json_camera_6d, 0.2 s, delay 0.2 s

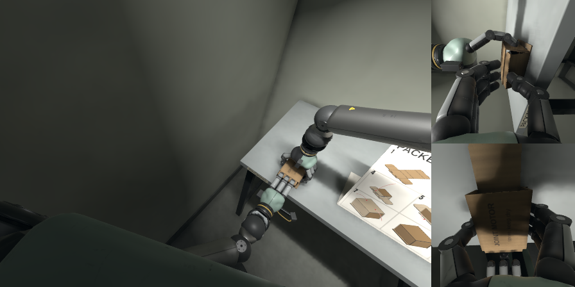R 335 113 743, 3 60 80, 75 52 -42, 80, tips 0 -52 145, 23 45 147, 0 45 147, -23 45 146. L 275 149 693, 66 -55 52, -4 66 75, 11, tips 0 16 145, 23 -13 146, 0 -13 146, -23 -13 146. Base. Camera 687, 0 -63 -78
{"right": {"position": [0.335, 0.113, 0.743], "rotation": [0.662, -0.612, 0.432, 0.748, 0.516, -0.417], "gripper": 0.080, "thumb": [0.000, -0.052, 0.145], "index": [0.023, 0.045, 0.147], "middle": [0.000, 0.045, 0.147], "ring": [-0.023, 0.045, 0.146]}, "left": {"position": [0.275, 0.149, 0.693], "rotation": [0.754, 0.511, -0.414, -0.039, 0.663, 0.747], "gripper": 0.011, "thumb": [0.000, 0.016, 0.145], "index": [0.023, -0.013, 0.146], "middle": [0.000, -0.013, 0.146], "ring": [-0.023, -0.013, 0.146]}, "base": [0.000, 0.000, 0.000]}

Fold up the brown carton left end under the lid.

{"right": {"position": [0.333, 0.115, 0.745], "rotation": [0.663, -0.613, 0.430, 0.748, 0.517, -0.415], "gripper": 0.065, "thumb": [0.000, -0.026, 0.142], "index": [0.023, 0.028, 0.145], "middle": [0.000, 0.030, 0.146], "ring": [-0.023, 0.030, 0.146]}, "left": {"position": [0.274, 0.151, 0.694], "rotation": [0.754, 0.509, -0.415, -0.034, 0.661, 0.750], "gripper": 0.010, "thumb": [0.000, 0.014, 0.144], "index": [0.023, -0.013, 0.147], "middle": [0.000, -0.013, 0.147], "ring": [-0.023, -0.013, 0.147]}, "base": [0.000, 0.000, 0.000]}
